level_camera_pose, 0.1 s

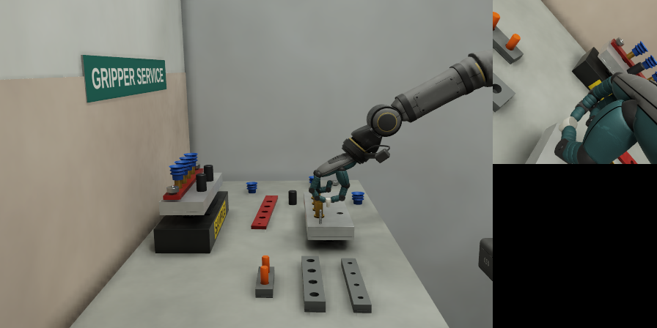R 168 294 1006, -8 100 1, -99 -8 9, 3, tips 15 27 90, 15 49 92, 6 37 56. Base. Camera 413, -1 20 98, 100 3 0
R542573501492600501401492509003t500500500i500500500m500500500 B500500500

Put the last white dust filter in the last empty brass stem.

R541571515492600501401492509000t500503498i501496498
